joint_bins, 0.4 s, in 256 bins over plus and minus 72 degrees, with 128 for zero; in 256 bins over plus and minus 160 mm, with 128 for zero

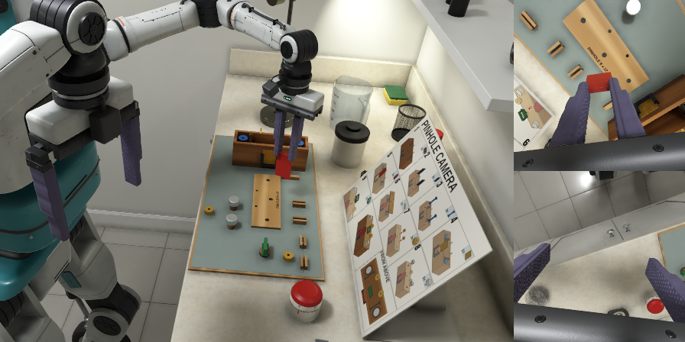R joints 131 48 -87 113 -49 108 -90, 312 -195 332, 0 0 -100, 29 96 0, 128. L joints 108 46 -103 87 102 -90 112, 514 272 153, 1 0 -100, -95 31 -1, 27. Torso joints 362. Base. Camera 612 -649 789, -14 79 -60, 97 23 8

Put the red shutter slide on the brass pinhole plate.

128 128 128 128 128 128 128 255 134 152 128 138 125 120 155 0 128 128 128 128
